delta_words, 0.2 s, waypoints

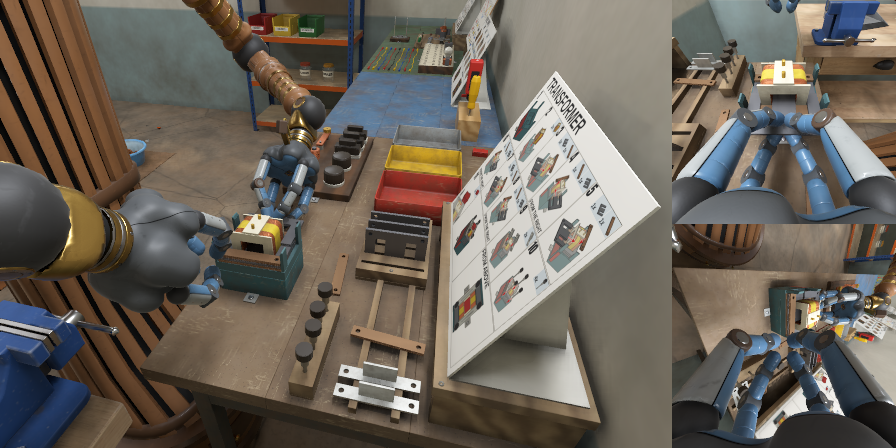R -186 357 421, 17 71 69, 81 -50 32, 21, tips 0 -20 179, 20 0 179, 0 20 179, -20 0 179. L -125 452 663, -22 45 -87, -76 -63 -14, 10, tips 0 13 177, 14 2 177, -2 -16 180, -16 -2 180. Base. Camera 542, 0 58 82, 100 0 0

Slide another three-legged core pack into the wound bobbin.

R right 0 open 1t500499500i500500500m500500500r500500500 L left 3 down 2 near 12 tipaway 1 close 10t500494497i491498495m502513492r513502492 B500500500
